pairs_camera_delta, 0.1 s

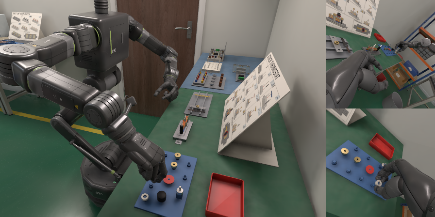R -35 181 561, -1 87 49, 95 17 -27, 13, tips 15 33 125, 24 60 125, 7 61 125, -10 42 60, -21 40 55. L -13 -58 947, -67 53 -52, -73 -35 59, 19, tips 15 -23 125, 15 -71 125, 6 -44 74, -10 -40 66, -21 -39 60. Base. Camera 491, 1 -87 -50

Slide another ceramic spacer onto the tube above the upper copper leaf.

R: position x=+2 y=-4 z=+2 grip=-13 thumb thumb_x=+1 thumb_y=+6 thumb_z=-1 index index_x=+0 index_y=-3 index_z=-1 middle middle_x=+0 middle_y=-2 middle_z=-1 ring ring_x=+0 ring_y=+0 ring_z=-1 little little_x=+0 little_y=+0 little_z=+0 | L: grip=+1 thumb thumb_x=+0 thumb_y=+0 thumb_z=+0 index index_x=-1 index_y=+0 index_z=+0 middle middle_x=+0 middle_y=+0 middle_z=+1 ring ring_x=+0 ring_y=-1 ring_z=+0 little little_x=+0 little_y=+0 little_z=+0 | base forward=+0 left=+0 turn_left=+0.0
